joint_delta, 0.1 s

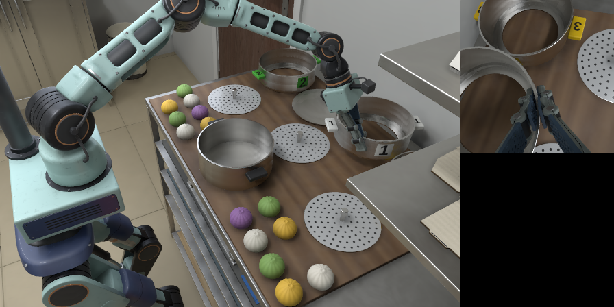R joints -18 62 -48 67 24 45 42, 725 -183 107, 25 -43 -87, -86 -51 1, 4. Torso joints 346. Base. Camera 71 -755 789, 32 68 -67, 90 -43 -1

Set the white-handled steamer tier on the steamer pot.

R481461476504485543523496 B500500500
